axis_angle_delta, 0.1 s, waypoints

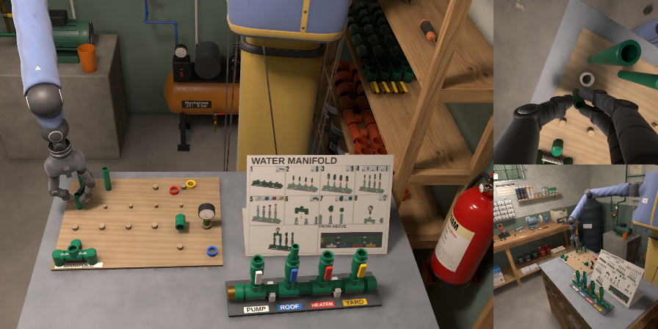R 648 -597 887, -2 5 -100, -49 87 5, 8, tips 0 -14 176, 15 15 177, -15 16 178. Base. Camera 1747 -44 2092, -73 -3 -68, -8 100 5

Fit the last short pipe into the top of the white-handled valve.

position: 0.0 0.1 1.0; gripper: 0.0; thumb: 0.0 0.6 -0.3; index: 0.0 -0.5 -0.1; middle: 0.0 -0.6 -0.2
base: 0.0 0.0 0.0
